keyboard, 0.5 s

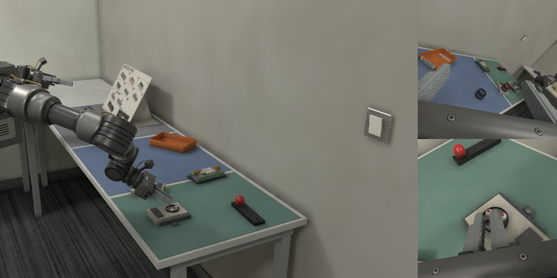R -119 768 1459, 82 57 2, 2 0 -100, 10. L -642 509 2071, 96 7 -26, -22 -35 -91, 110. Base. Camera 826, 1 35 94, 100 -3 0

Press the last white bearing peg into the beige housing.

R> f4 s1 x2
